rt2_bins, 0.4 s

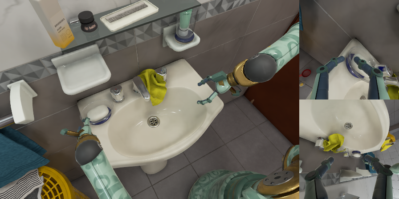R 376 134 148, 42 52 -74, -80 59 -4, 54, tips 0 -32 96, 0 33 97. L 498 501 61, 84 7 -53, 39 -75 53, 16, tips 0 14 97, 0 -13 96. Camera 146 406 608, 51 -23 -83, -46 -89 -4

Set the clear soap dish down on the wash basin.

0 128 128 128 128 128 128 88 128 128 128 128 128 128 105 124 137 128 128 126 208 128 128 128 128 128 128
